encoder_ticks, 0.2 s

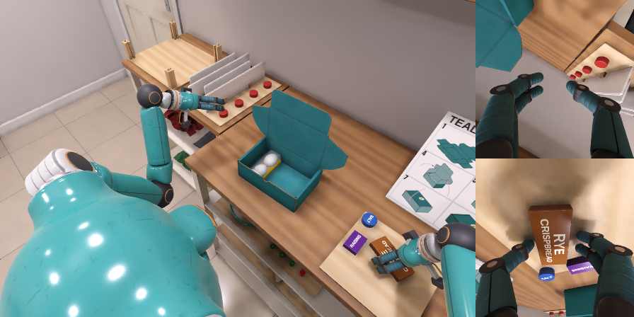R joints 56 73 -47 87 93 -76 -135, 505 -359 887, 10 25 -96, -92 38 0, 65, tips 0 -41 145, 12 41 146, -12 41 147. L joints 38 5 37 127 27 -105 -82, 517 315 1030, 82 -24 -52, -5 88 -48, 36, tips 0 27 145, 12 -25 147, -12 -26 147. Torso joints 478. Base. Camera 35 -282 1646, 45 47 -76, 69 -72 -4
2680,2875,1518,3034,3109,1184,513,65,0,-41,145,12,41,146,-12,41,147,2486,2100,2469,3495,2357,856,1114,36,0,27,145,12,-25,147,-12,-26,147,478,0,0,2048

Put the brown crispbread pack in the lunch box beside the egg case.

2678,2878,1520,3041,3107,1189,517,55,0,-37,145,12,36,147,-12,36,147,2488,2100,2469,3495,2357,856,1115,36,0,28,145,12,-25,146,-12,-26,147,478,0,0,2048
